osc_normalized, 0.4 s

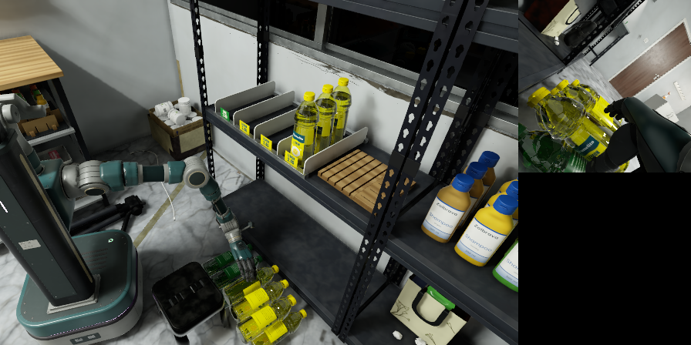R -127 -650 153, -48 6 -88, -85 -30 44, 92, tips 15 -7 124, 21 100 126, 4 100 126, -13 101 122, -28 99 105. Base. Camera -889 -469 1360, 74 -22 -64, -27 -96 1

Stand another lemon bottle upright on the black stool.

[-0.073, 0.011, -0.153, 0.010, 0.002, -0.026, -0.76, 0.000, 0.024, 0.000, 0.000, -0.031, 0.000, 0.000, -0.026, 0.000, 0.000, -0.026, 0.000, 0.002, -0.022, 0.008, 0.000, 0.000, 0.000]
